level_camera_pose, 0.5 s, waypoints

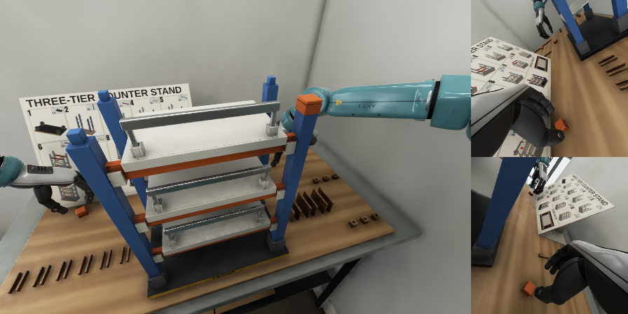R 88 370 455, 2 100 3, -93 1 36, 38, tips 15 21 125, 21 73 125, 4 73 125. L -413 402 321, 0 100 0, -75 0 -66, 38, tips 15 -20 124, 22 -73 125, 4 -73 125. Base. Head -16 38. Camera 1279, 0 61 79, 100 0 0
R522592364502600503407501536038t500500500i500500500m500500500 L397601330500600500425500434038t500500500i500500500m500500500 B500500500 E500500

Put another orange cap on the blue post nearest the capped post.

R524608363500600500407500537038t500500499
